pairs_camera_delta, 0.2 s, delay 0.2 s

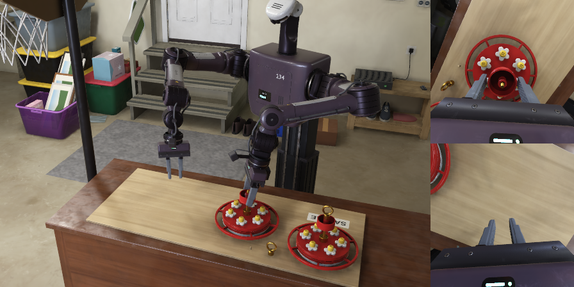R -144 112 1618, 2 96 27, -99 6 -13, 28. L 108 173 1480, -21 88 43, -10 -46 88, 61. Base. Camera 954, 1 -89 -46

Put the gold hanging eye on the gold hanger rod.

R: position x=+0 y=+0 z=+0 rotation rx=+0.1 ry=+0.0 rz=+0.0 | L: position x=+1 y=-16 z=-10 grip=+5 | base forward=+0 left=+0 turn_left=+0.0
